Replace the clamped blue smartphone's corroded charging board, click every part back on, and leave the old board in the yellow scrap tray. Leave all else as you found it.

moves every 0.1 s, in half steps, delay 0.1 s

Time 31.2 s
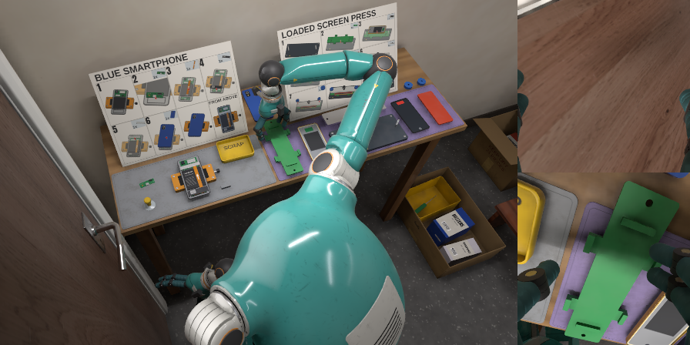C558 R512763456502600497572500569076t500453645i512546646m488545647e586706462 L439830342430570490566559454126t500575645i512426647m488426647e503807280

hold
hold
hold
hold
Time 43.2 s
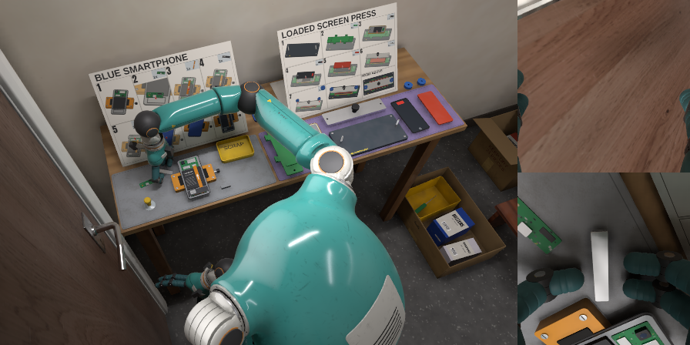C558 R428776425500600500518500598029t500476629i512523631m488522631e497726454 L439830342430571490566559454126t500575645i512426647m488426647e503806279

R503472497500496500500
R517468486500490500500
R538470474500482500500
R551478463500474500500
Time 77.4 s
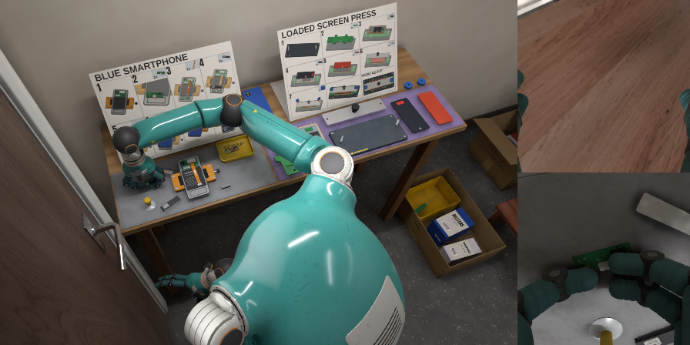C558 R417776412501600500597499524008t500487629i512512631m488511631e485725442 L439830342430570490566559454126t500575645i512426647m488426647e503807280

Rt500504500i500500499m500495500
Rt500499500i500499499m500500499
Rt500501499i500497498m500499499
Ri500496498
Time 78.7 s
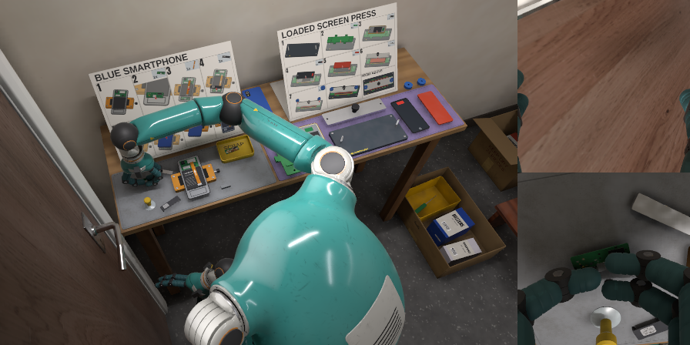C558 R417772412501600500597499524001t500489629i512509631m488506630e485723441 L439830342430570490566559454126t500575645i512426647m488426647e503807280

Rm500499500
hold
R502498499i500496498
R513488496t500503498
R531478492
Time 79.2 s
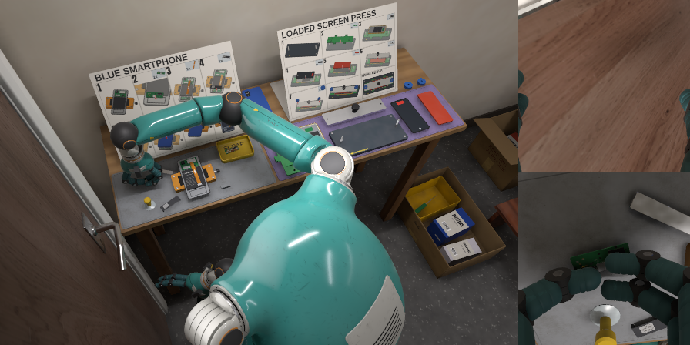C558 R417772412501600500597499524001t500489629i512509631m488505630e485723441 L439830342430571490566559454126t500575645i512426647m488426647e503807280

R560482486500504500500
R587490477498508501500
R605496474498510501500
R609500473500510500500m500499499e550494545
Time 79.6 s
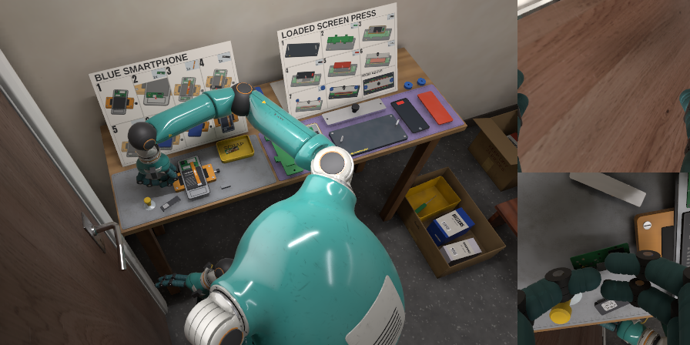C558 R432768409500600500598500520001t500489629i512509631m488505630e491721449 L439830342430571490566559454126t500575645i512426647m488426647e503807279

R605500474499508498500
R597502476499508498500
R574510481
R545516488499504498500
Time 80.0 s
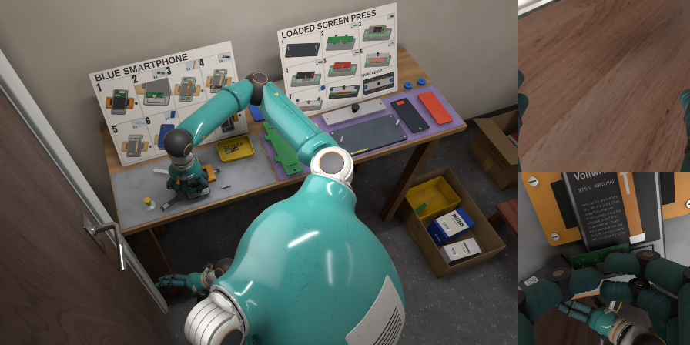C558 R452768404499600501599501514000t500489629i512509631m488504629e502721458 L439830342430571490566559454126t500575645i512426647m488426647e503807279

R521512494
hold
hold
R498500501499500498500
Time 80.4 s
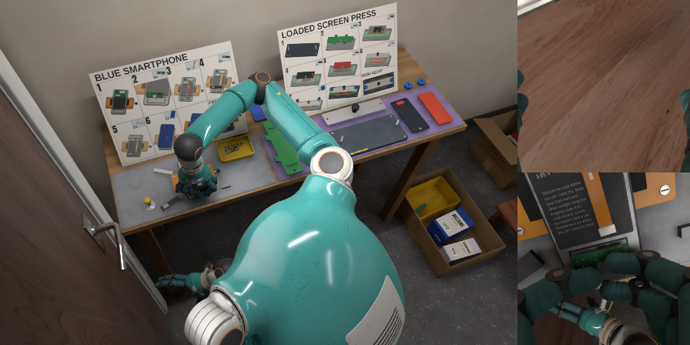C558 R458771402500600501599500513000t500489629i512509631m488504629e504722460 L439830342430570490566559454126t500575645i512426647m488426647e503807279

hold
hold
R502504499
R500508500500502500500
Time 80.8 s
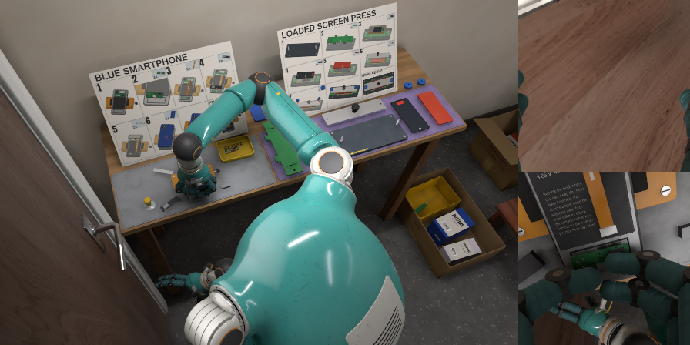C558 R458771402501600501599499513000t500489629i512509631m488504629e504722460 L439830342430570490566559454126t500575645i512426647m488426647e503807280

R500510500
R500508500
R500506500
R500506500
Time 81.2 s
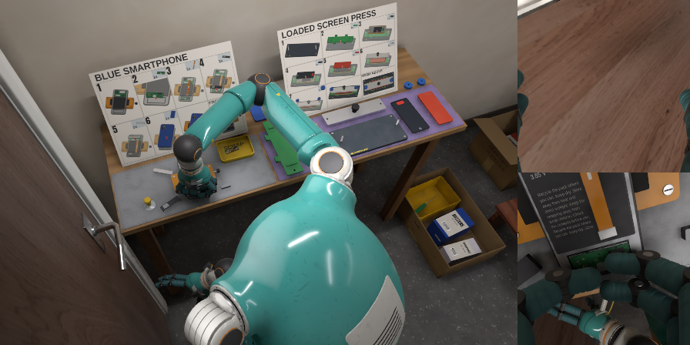C558 R458772402501600501599499512000t500489629i512509631m488504629e504723460 L439830342430571490566559454126t500575645i512426647m488426647e503807280

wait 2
Rt500502499i500498499
Rt500500501i500499500
Rt500498500i500502500m500502500
Rt500497500i500503500m500503500
Rt500495500i500505500m500505500
Rt500491502i500509501m500511501
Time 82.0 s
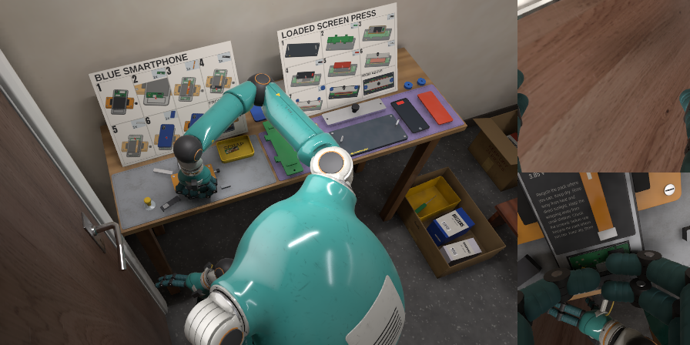C558 R458773402501600501599499512003t500488628i512510630m488506629e504723460 L439830342430570490566559454126t500575645i512426647m488426647e503807280

Rt500490502i500509501
Rt500490502i500508501m500508501
Rt500490502i500506501m500504501
Rt500490502i500505501
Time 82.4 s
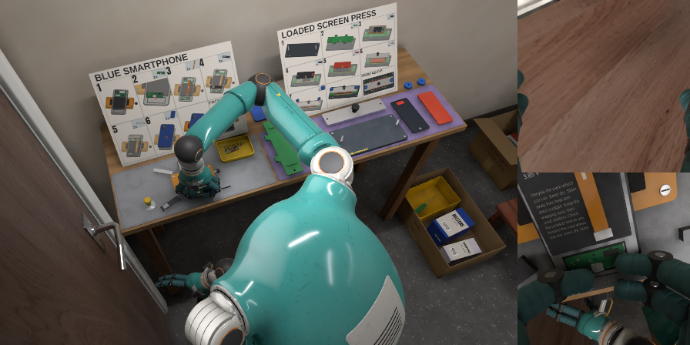C558 R458773402501600501599499512016t500484628i512517630m488516630e504723460 L439830342430570490566559454126t500575645i512426647m488426647e503807280

R496498499t500492502
R498494501t500495503
R499488504t500502501
R497480511500498500500t500508498i500498499m500498499
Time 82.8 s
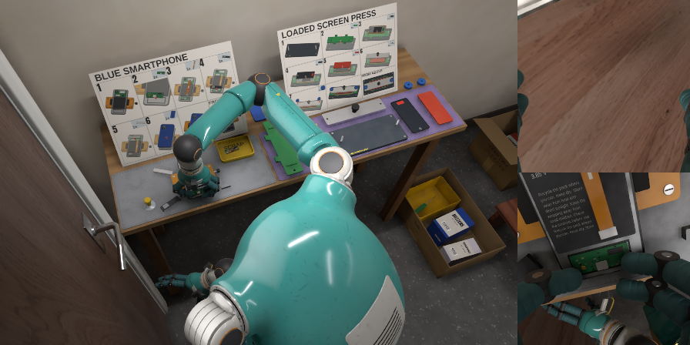C558 R458772402501600501599499512028t500474630i512521631m488517630e504723460 L439830342430571490566559454126t500575645i512426647m488426647e503807279

R494480527500492500500t500509498i500497499
R491486547500482500500t500501500i500499500m500501500
R489494558500476500500t500501500i500499500m500499500
R488498562500472500500t500499501i500498501m500502501
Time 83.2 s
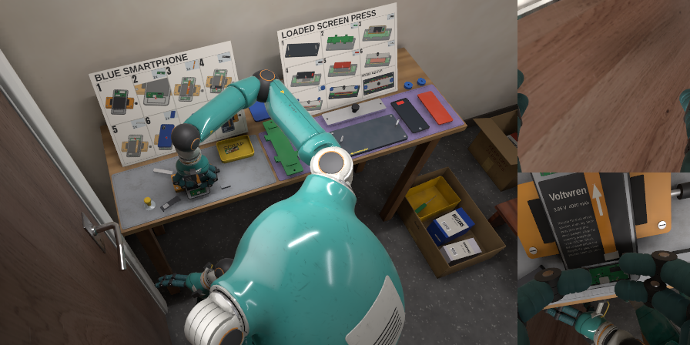C558 R456768410500600501598500521019t500481629i512519630m488516630e507721461 L439830342430571490566559454126t500575645i512426647m488426647e503807279

R488500556500476500500t500501500i500499500m500499500
R490500543500484500500t500502499i500498499m500499499
R494500529500490500500t500501500i500499500m500501500
hold
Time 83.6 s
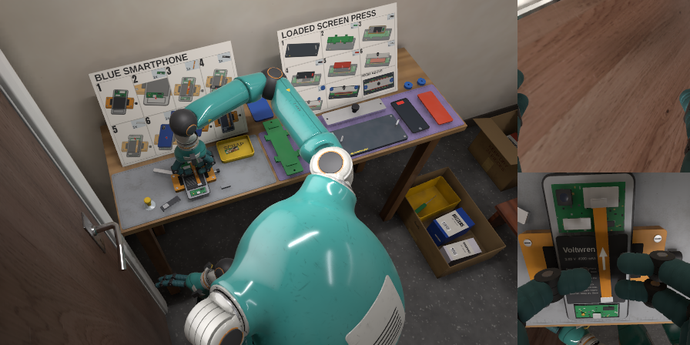C558 R454768420500600500593500535018t500482629i512518630m488516630e512722465 L439830342430571490566559454126t500575645i512426647m488426647e503807279

Rt500499501
hold
hold
R500508500
R499516498
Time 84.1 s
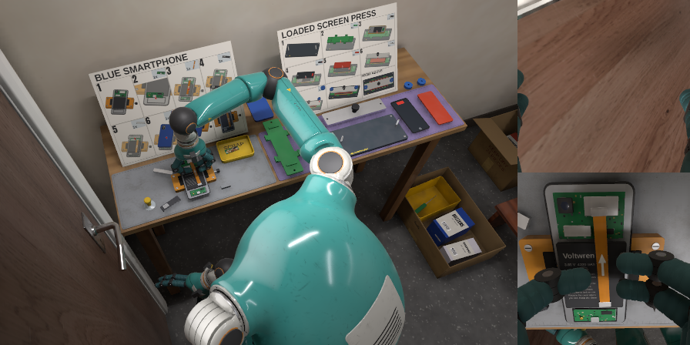C558 R454768421500600500593500537019t500482630i512517630m488517630e513722465 L439830342430570490566559454126t500575645i512426647m488426647e503807279

R499518498500498500500
R500514500
R500510500
R500506500
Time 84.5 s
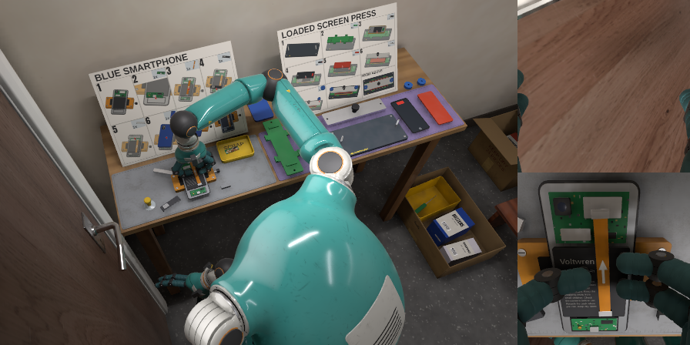C558 R454771421500600500593500537019t500482630i512517630m488517630e513724465 L439830342430571490566559454126t500575645i512426647m488426647e503807280

hold
R500502500
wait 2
Rt500505500i500495500m500496500
hold
Ri500495500m500495500
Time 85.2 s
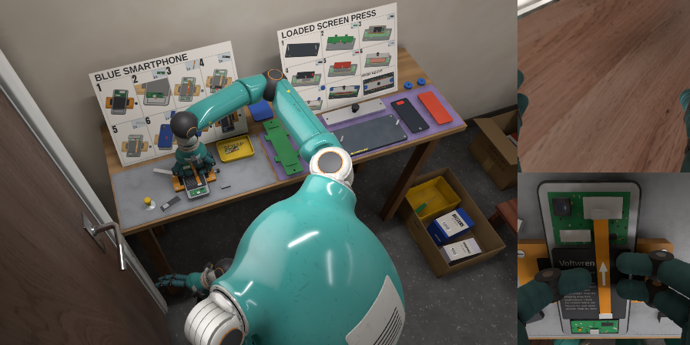C558 R454772421500600500593500537017t500483629i512517630m488517630e513724465 L439830342430571490566559454126t500575645i512426647m488426647e503807280

Rt500503500i500495500m500495500
Rt500503500i500495500m500496500
Ri500495500m500495500
Rt500503500i500495500m500496500
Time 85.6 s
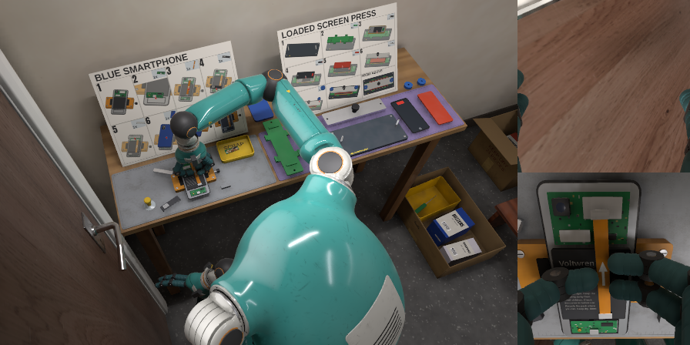C558 R454772421500600500593500537006t500488629i512510630m488511630e513724465 L439830342430570490566559454126t500575645i512426647m488426647e503807280

Rt500499500i500500501m500500501
R500502500i500500499m500501500
Rt500499500
Ri500501500
Rt500501500i500499500m500499500
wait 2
R500500500
R500496500
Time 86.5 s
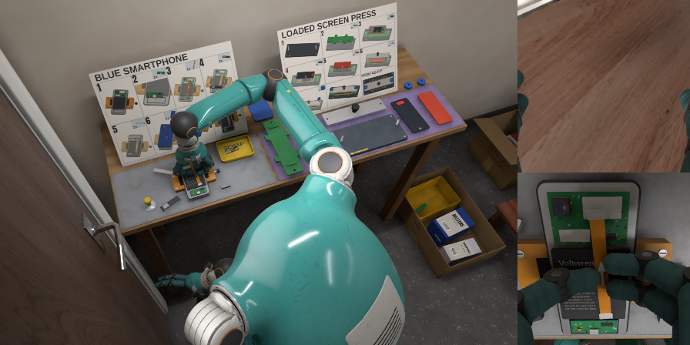C558 R454772421500600500593500537004t500488629i512508630m488509630e513724465 L439830342430570490566559454126t500575645i512426647m488426647e503807280

R500492500
R500490500t500501500
R500490500
hold
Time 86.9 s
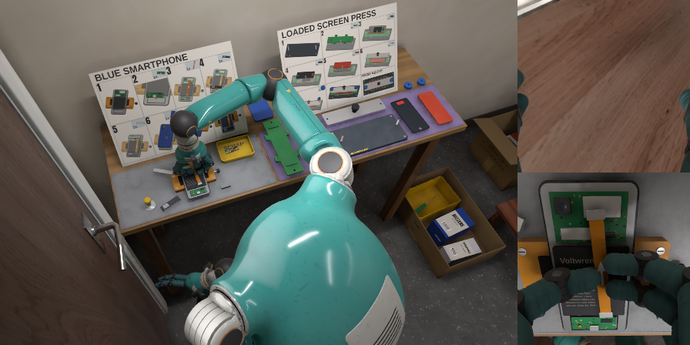C558 R454771421500600500593500537003t500489629i512508630m488509630e513724465 L439830342430570490566559454126t500575645i512426647m488426647e503807280

Rm500499500
hold
hold
R504500492500506500500i500499500
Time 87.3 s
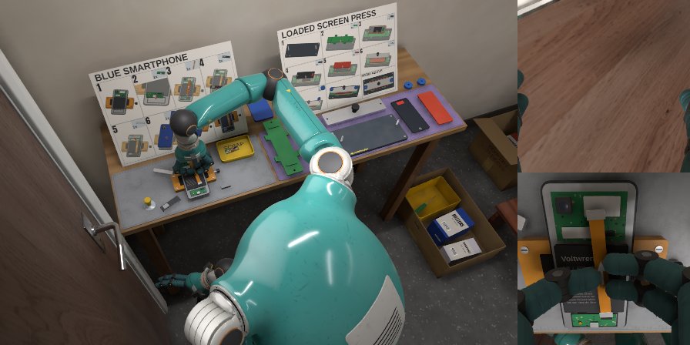C558 R454770421500600500593500537002t500489629i512508630m488509630e513723465 L439830342430570490566559454126t500575645i512426647m488426647e503807280

R510498486500510500500
R512498484500510500500
R510500486500508500500
R507500489500506500500
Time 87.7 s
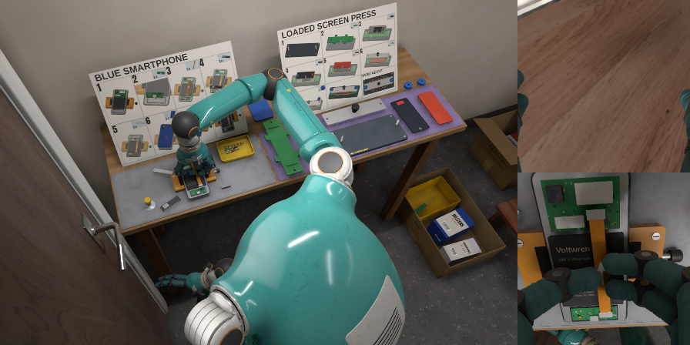C558 R455770419500600500595500532002t500489629i512508630m488508630e513723465 L439830342430570490566559454126t500575645i512426647m488426647e503807280

hold
hold
hold
R499504503
R499508503500498500500
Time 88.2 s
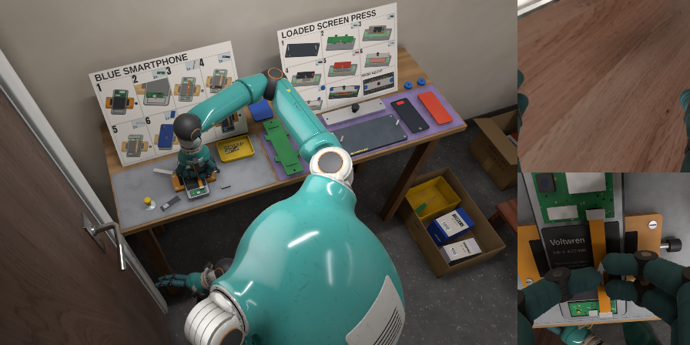C558 R456770417500600500596500529002t500489629i512508630m488508630e513723465 L439830342430571490566559454126t500575645i512426647m488426647e503807280

R501510502
R500510500
R500510500
R500510500
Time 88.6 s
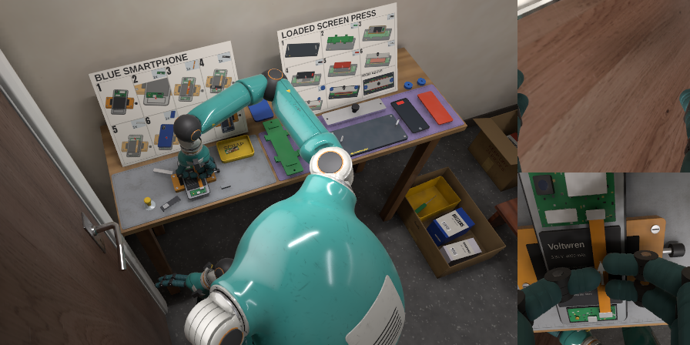C558 R456772418500600500595500530002t500489629i512508630m488508630e513724465 L439830342430571490566559454126t500575645i512426647m488426647e503807280

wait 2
Rt500501500
hold
Rt500499500i500501500m500501500
Rt500497500i500502500m500502500
Rt500496500i500504500m500504500
Rt500495501i500506501m500505501
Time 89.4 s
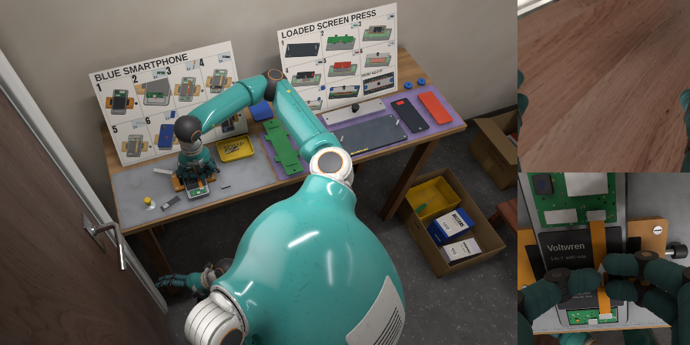C558 R456772418500600500595500530003t500488628i512508630m488509630e513724465 L439830342430570490566559454126t500575645i512426647m488426647e503807279

Rt500492502i500510501m500509501
Rt500492502i500510501m500510501
Rt500492502i500510501m500509501
Rm500507501
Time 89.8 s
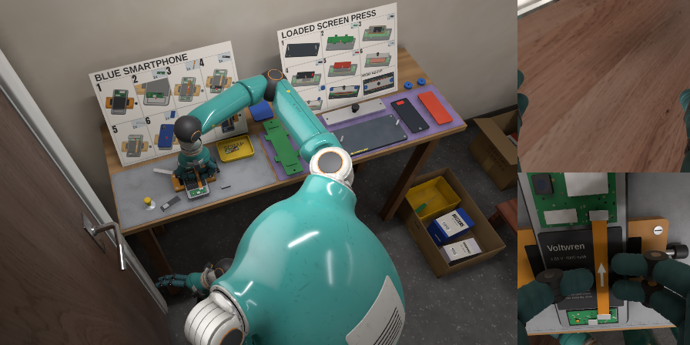C558 R456772418500600500595500530016t500483628i512515630m488515630e513724465 L439830342430570490566559454126t500575645i512426647m488426647e503807280

Rt500495502m500504502
R500498500t500499501i500501501m500501501
R500492500t500505500i500498500m500499500
R500490500t500512496i500493497m500493497
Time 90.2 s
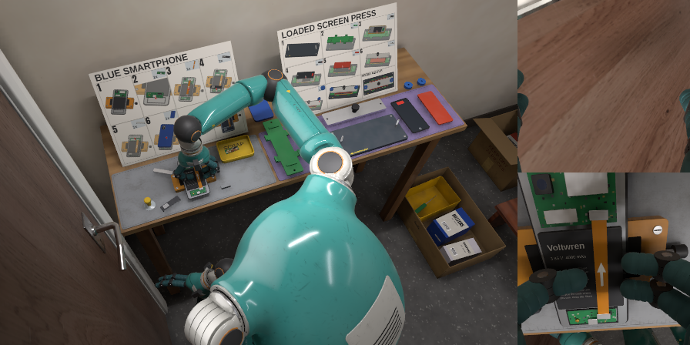C558 R456772418500600500595500530026t500478629i512521630m488520630e513724465 L439830342430570490566559454126t500575645i512426647m488426647e503807279

R497490499t500516492i500489495m500489495
R486490496500498500500t500498501i500498501m500499501e487486491
R474490491500494500500
R481494491t500491505i500504503
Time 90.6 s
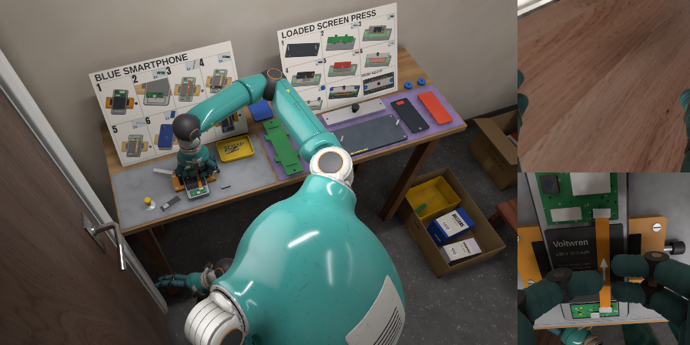C558 R455770417500600500595500531006t500491625i512513627m488513628e512723464 L439830342430570490566559454126t500575645i512426647m488426647e503807280

Rm500502501
hold
hold
R498504501500504500500
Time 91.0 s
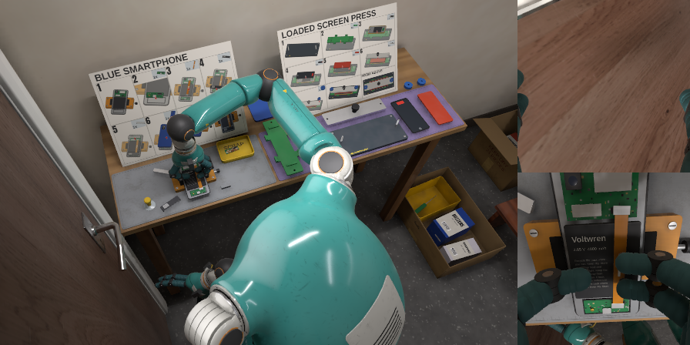C558 R453769416500600500594499533018t500482630i512517630m488517631e510722463 L439830342430570490566559454126t500575645i512426647m488426647e503807279

R496510501500508500500
R498512501
R500512500
R502506499500496500500
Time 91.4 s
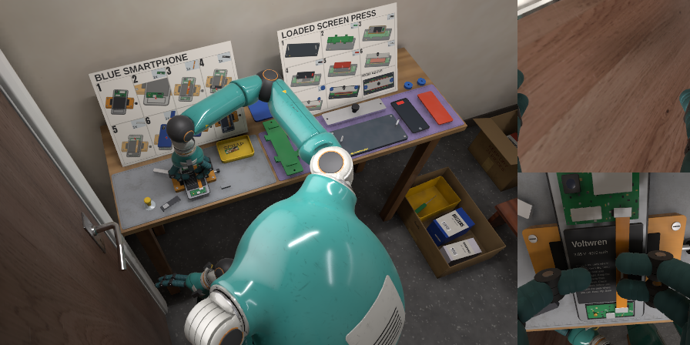C558 R452771416500600500596500529018t500482630i512517630m488517631e509723463 L439830342430571490566559454126t500575645i512426647m488426647e503807279

R502502499500492500500
R500500500500494500500
hold
hold
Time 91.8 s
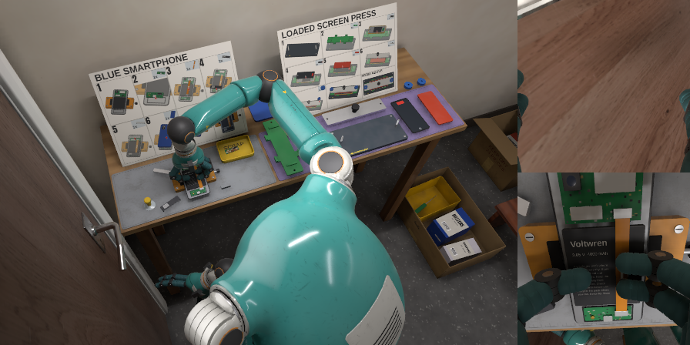C558 R452772416500600500594500533018t500482630i512517630m488517630e509723463 L439830342430570490566559454126t500575645i512426647m488426647e503807279

R500508500
R500514500
R500518500
R500522500
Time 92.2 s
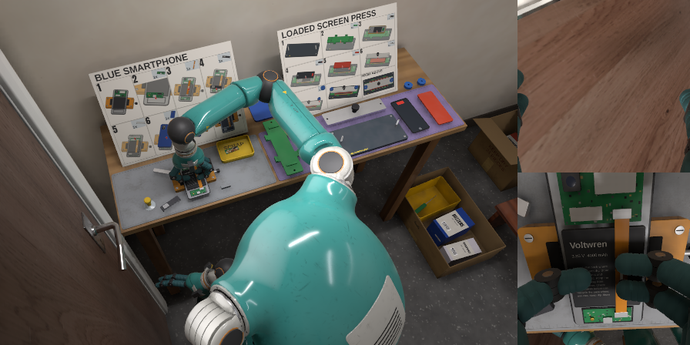C558 R452772416500600501594500533018t500482629i512517629m488517629e510724463 L439830342430570490566559454126t500575645i512426647m488426647e503807279

R500522500i500501502m500501502
Rm500501503
Ri500501503
R500518500t500499502
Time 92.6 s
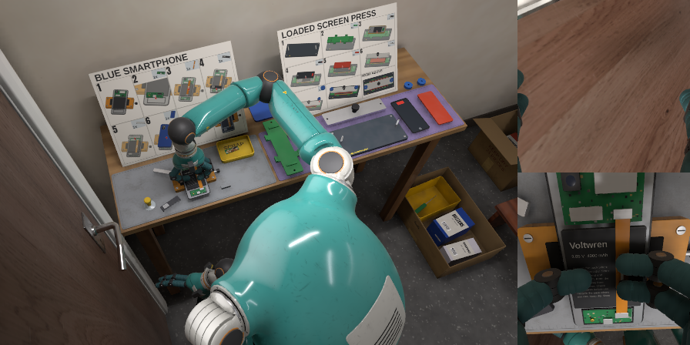C558 R452772416500600501594500533018t500482628i512517629m488517629e510724463 L439830342430570490566559454126t500575645i512426647m488426647e503807279

R498510501m500501504
R498498501i500501504
R498486501t500499502
R501480502t500500501i500501502
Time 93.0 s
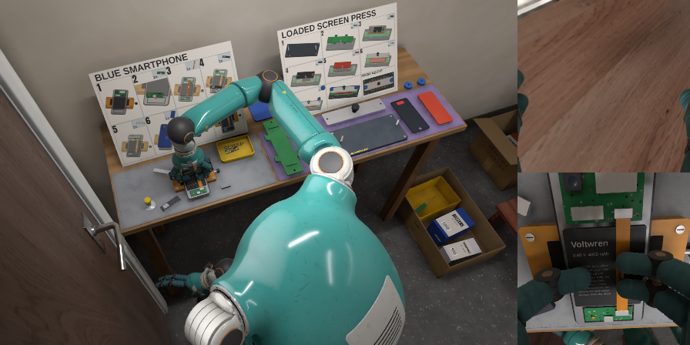C558 R452772416501600500594499533019t500481630i512518632m488518632e509723463 L439830342430571490566559454126t500575645i512426647m488426647e503807279

R500482500t500500499i500500499m500499499
Ri500499498m500499498
R500500500
hold
hold
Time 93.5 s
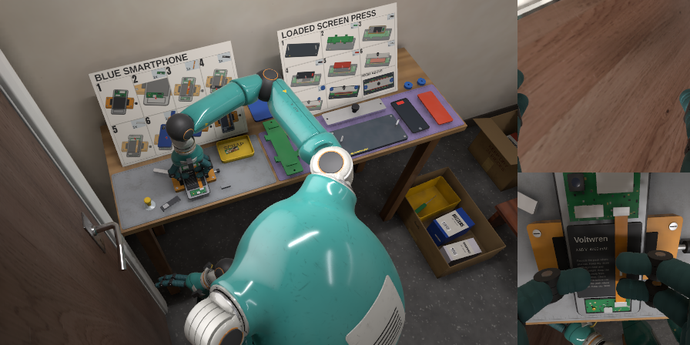C558 R452769416500600500594500533019t500481629i512517631m488517631e509722463 L439830342430570490566559454126t500575645i512426647m488426647e503807279

hold
R490500488500476500500t500495500i500506500m500505500
R480500477500452500500
R477500472500438500500
R479500473500434500500
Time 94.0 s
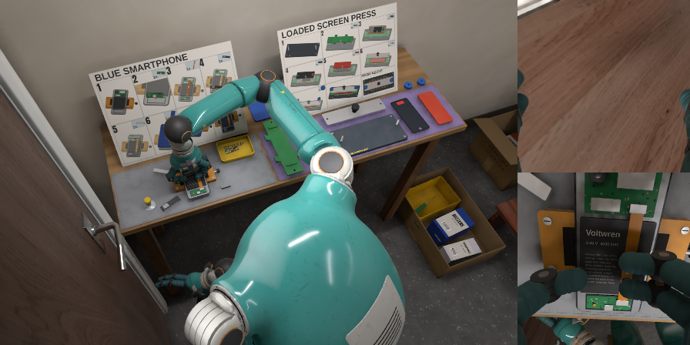C558 R451769415500600500590500544023t500479629i512519631m488519631e507722461 L439830342430570490566559454126t500575645i512426647m488426647e503807279

R480500477500432500500m500501500
R481500481500432500500
R483500480500432500500
R483500480500432500500
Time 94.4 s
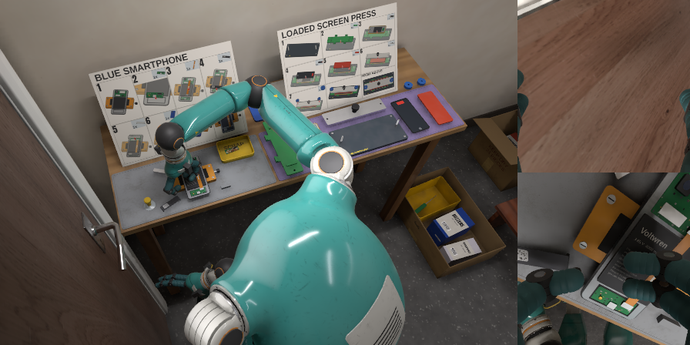C558 R446769409500600501553499585029t500476629i512523631m488522631e501723457 L439830342430570490566559454126t500575645i512426647m488426647e503807279

R483500480500432500500
R483500480497432499500
R483502480497432499500
R483502478500432500500
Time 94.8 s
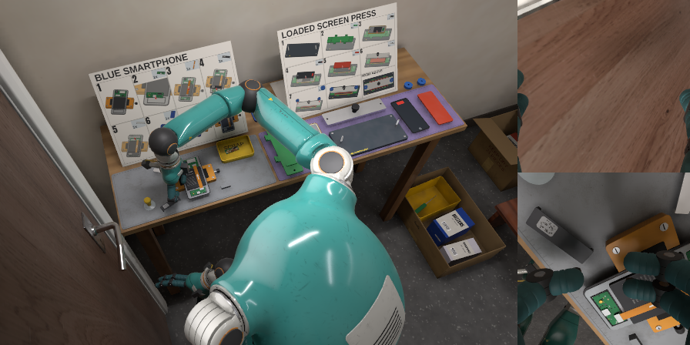C558 R442769405501600500505500600029t500476629i512523631m488522631e496724454 L439830342430570490566559454126t500575645i512426647m488426647e503807279

R480502477500432500500
R480504475500432500500
R482514476500440500500
R484518482500454500500
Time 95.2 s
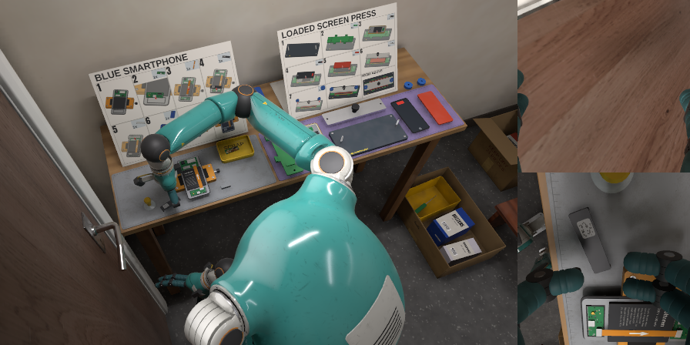C558 R438769400501600500455500589029t500476629i512523631m488522631e492725449 L439830342430570490566559454126t500575645i512426647m488426647e503807279

R491514490500474500500
hold
hold
hold
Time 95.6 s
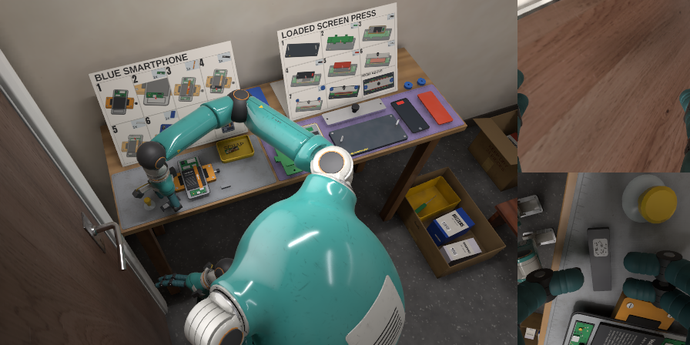C558 R436772397501600501436500577029t500476629i512523631m488522631e489726447 L439830342430571490566559454126t500575645i512426647m488426647e503807279

R500508500498500501500
R499516498
R500516500500498500500
R500512500
